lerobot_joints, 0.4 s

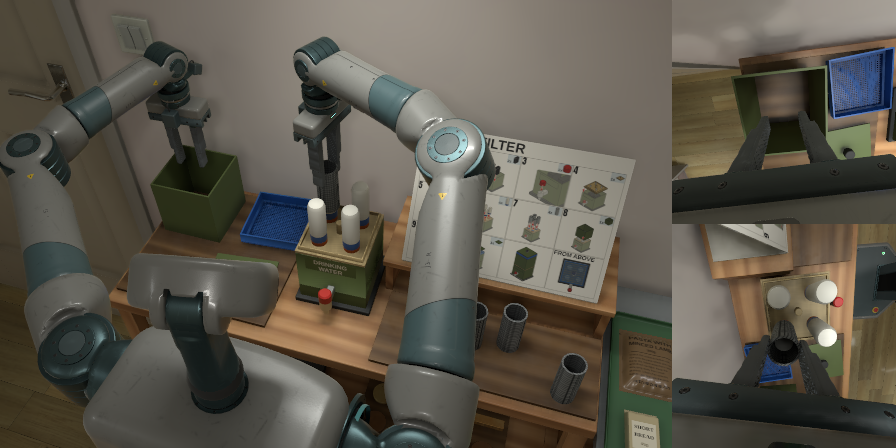R joints 113 -3 -103 63 -63 88 -15, 652 106 292, 0 0 -100, -98 21 0, 45. L joints 99 51 -94 71 -86 94 -156, 697 467 198, 0 0 -100, 6 -100 0, 46. Torso joints 747. Base. Camera -257 -295 1175, 64 27 -72, 35 -94 -4
{"right_j1.pos": 113.2, "right_j2.pos": -3.4, "right_j3.pos": -103.1, "right_j4.pos": 62.5, "right_j5.pos": -63.4, "right_j6.pos": 88.5, "right_j7.pos": -15.0, "right_grip.pos": 35, "left_j1.pos": 98.9, "left_j2.pos": 50.6, "left_j3.pos": -94.0, "left_j4.pos": 70.7, "left_j5.pos": -85.6, "left_j6.pos": 94.3, "left_j7.pos": -156.5, "left_grip.pos": 36, "t1.pos": 746.7, "forward.pos": 0.0, "left.pos": 0.0, "turn_left.pos": 0.0}

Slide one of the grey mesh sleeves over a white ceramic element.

{"right_j1.pos": 110.6, "right_j2.pos": -2.7, "right_j3.pos": -104.3, "right_j4.pos": 65.4, "right_j5.pos": -65.3, "right_j6.pos": 85.3, "right_j7.pos": -13.3, "right_grip.pos": 33, "left_j1.pos": 99.0, "left_j2.pos": 50.7, "left_j3.pos": -94.0, "left_j4.pos": 70.7, "left_j5.pos": -85.6, "left_j6.pos": 94.3, "left_j7.pos": -156.4, "left_grip.pos": 36, "t1.pos": 746.8, "forward.pos": 0.0, "left.pos": 0.1, "turn_left.pos": 0.0}
